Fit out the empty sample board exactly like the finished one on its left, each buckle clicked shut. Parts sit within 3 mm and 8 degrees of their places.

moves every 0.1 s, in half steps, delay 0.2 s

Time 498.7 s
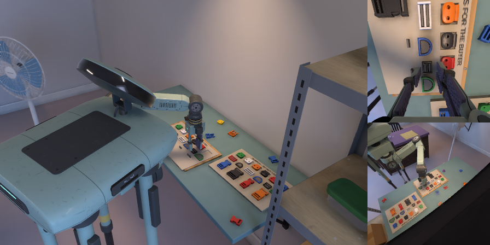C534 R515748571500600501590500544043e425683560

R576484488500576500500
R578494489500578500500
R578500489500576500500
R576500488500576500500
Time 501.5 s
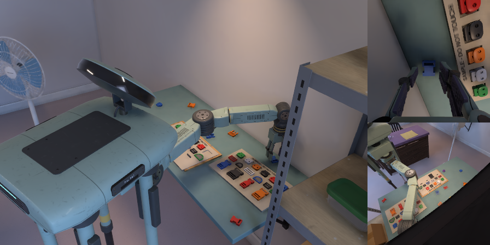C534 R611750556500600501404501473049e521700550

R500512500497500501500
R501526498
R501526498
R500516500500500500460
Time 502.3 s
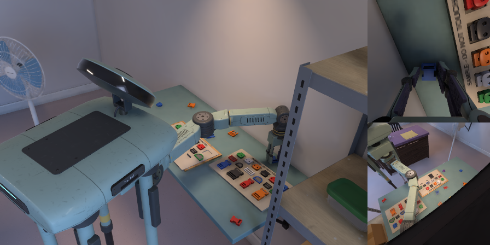C534 R611756556500600499404500473033e521703550

hold
hold
R500486500
R497470501500498500500
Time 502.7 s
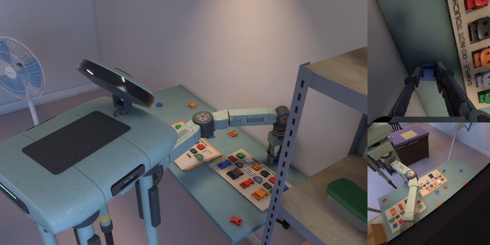C534 R611756556500600499404500473032e521703550

R477460508500490500500
R454460518500482500500
R420464532500470500500
R394468541500460500500
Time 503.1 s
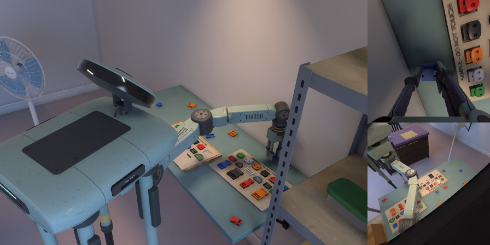C534 R606748558500600500406500466032e516699553

R384480545497456501500
R381494546497454503500
R382500544499454502500e390504541
R382500544499454502500
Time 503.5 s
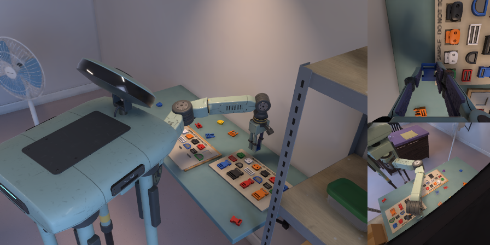C534 R582744567501600500421501438032e492696566

R380500546497454501500
R381500546497454501500
R379502547499454502500
R380502546499454502500
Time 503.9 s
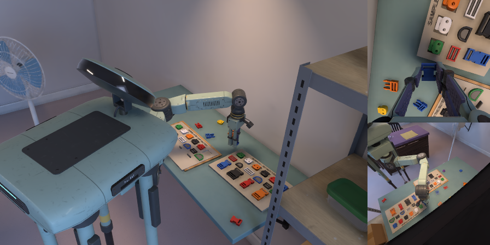C534 R557744577501600500446501416032e467696572

R380500546497454501500
R384500545497454501500
R384502545499454502500
R384500545499454502500
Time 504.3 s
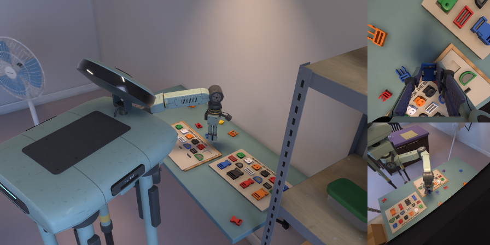C534 R531744587501600500478500402032e442696570

R381500546499454502500
R381500546499456502500
R385500543499456502500e424510464
R385502543499456502500e427512461
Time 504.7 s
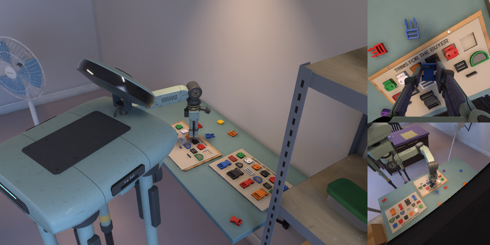C534 R505744597501600500512500401032e422696563

R381516546500454500500e431510458
R388526545502456501500
R412526535501466503500
R439520522499478502500
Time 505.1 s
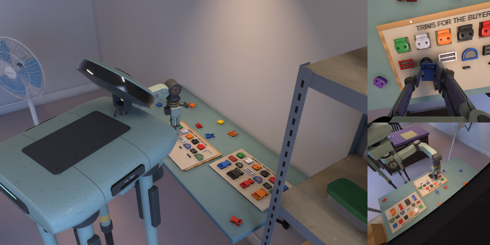C534 R480747607501600500545499411032e407699554

R472510510500488500500
R492504503
R500500500
hold
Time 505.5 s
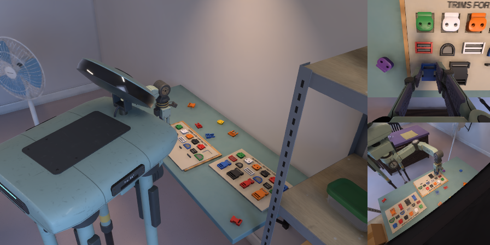C534 R472750610501600500554499416032e403700551

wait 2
R502502501
R502506501
R500512500
R501514498502498501500
R500514500
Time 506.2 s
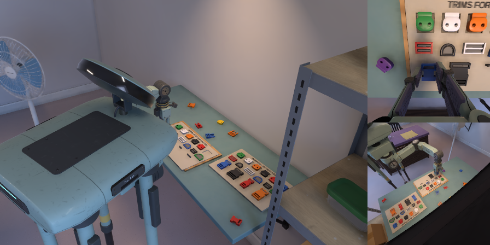C534 R472750610501600500554499416032e403701551

R500512500500500500500
hold
hold
R500502500500500500510
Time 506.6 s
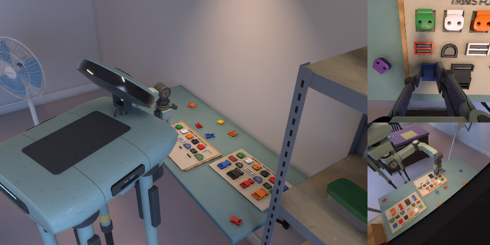C534 R472753609501600500555500416032e403702551

R500502500500500500506
hold
hold
hold
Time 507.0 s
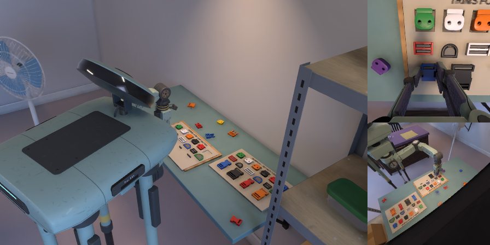C534 R472753609501600500555500416039e403702551

hold
R500484500
R502468496500500500506
R510462480500504500500
R523464460500510500500
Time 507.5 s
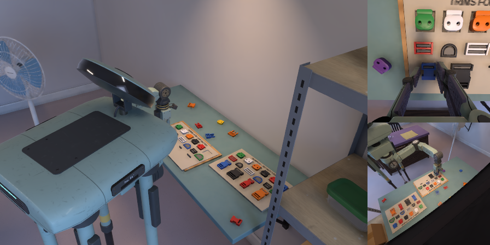C534 R472750609501600500555500416039e403700551

R540472430499516502500
R553480407499522502500
R558492396500524500500
R558498396498524499500
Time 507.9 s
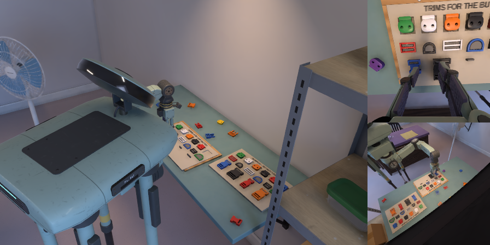C534 R480744595500600501545501411045e403696550

R559500394498524499500
R560500395498524499500e523500518
R560502395498524499500
R559502393498524499500
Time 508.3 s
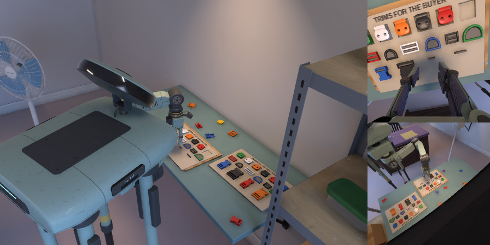C534 R493744573500600501528501404045e405695552

R559500394498524499500
R559500393498526499500
R558500396497524501500
R559500394497524501500
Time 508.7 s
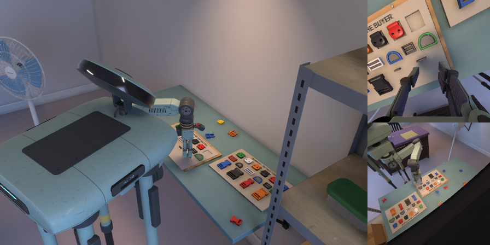C534 R505744550500600501510501401045e416692558

R558500396498524499500
R559500393496524498500
R557500394496524498500
R557500394498524499500
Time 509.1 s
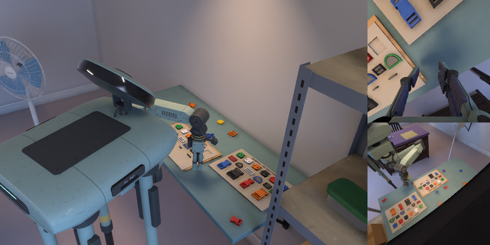C534 R518744527499600501492501400045e437686566

R557500394498524499500
R559500394498524499500e641486500
R559500394498524499500e653516496
R559500393498524499500e655514480
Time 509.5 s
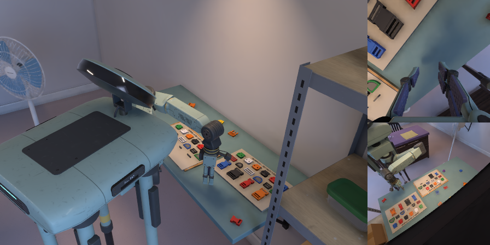C534 R530744504499600501474501403045e465680567

R558502392498524499500e642496461
R555504393499524497500e634496447
R557516394499524497500e636528443
R555528399498522499500e625538439
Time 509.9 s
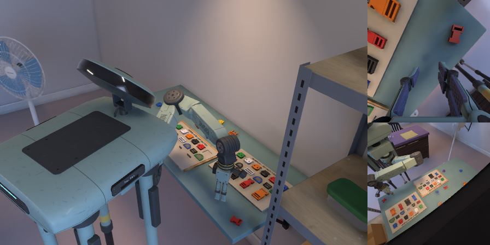C534 R542744481499600501457500410045e498680559

R542528420498518499500e590524444
R528520447499512497500
R516512472499506497500
hold
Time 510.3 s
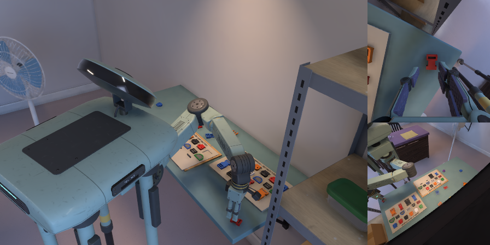C534 R551750463499600501445500416045e519686547

hold
hold
hold
hold
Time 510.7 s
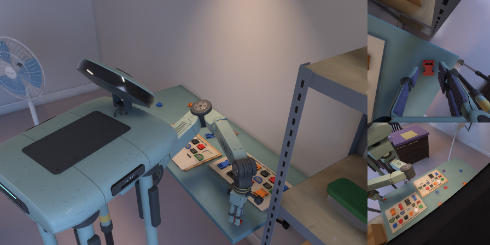C534 R552750462500600500445500417045e520686547

R502514501
R503526499
R503526499
R500518500498500499460
R500510500498500499460
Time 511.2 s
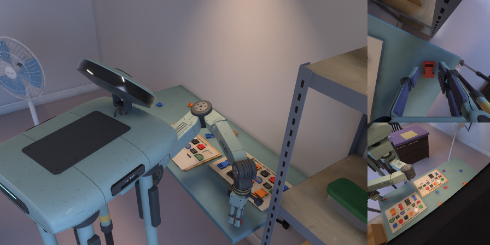C534 R552754462500600500445500417045e521688546

R499506502500500500460
R500502500500500500461
R500500500
R500500500
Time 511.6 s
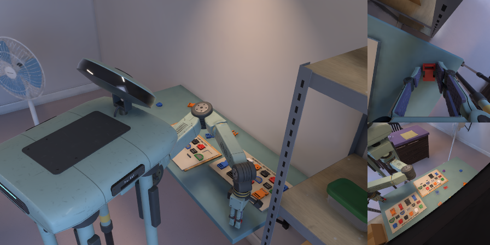C534 R552756462500600500445500417028e520689547

hold
hold
hold
R500484500
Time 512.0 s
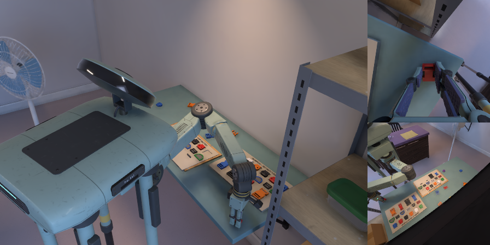C534 R552756462500600500445500417028e520689547

R498468504
R490462520500494500500
R479464541500488500500
R462464571499480502500
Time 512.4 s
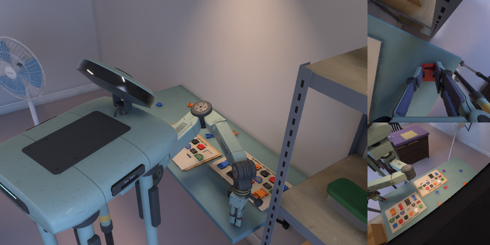C534 R552751463500600499445500416027e518686548

R451466597501472503500
R445480607502470501500e379504567
R444494609502468501500
R444500609499468502500
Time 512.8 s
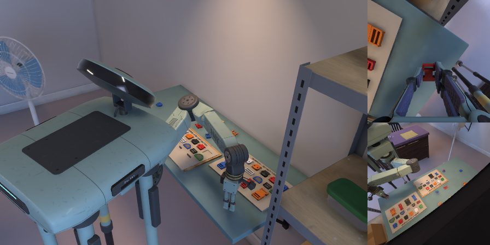C534 R543744480500600499460500408027e496685561

R445500607501470503500
R445500607501468503500
R445500607502468501500
R445502607502470501500e366532501
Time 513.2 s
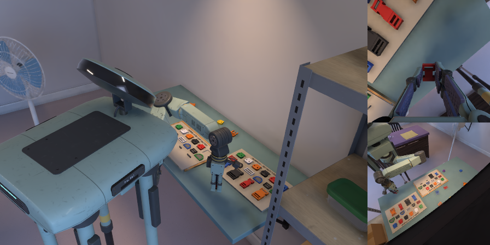C534 R531744503500600499482499402027e465689570

R444502609502470501500
R444500609501468503500
R445500607501468503500
R445500607502468501500e393496460
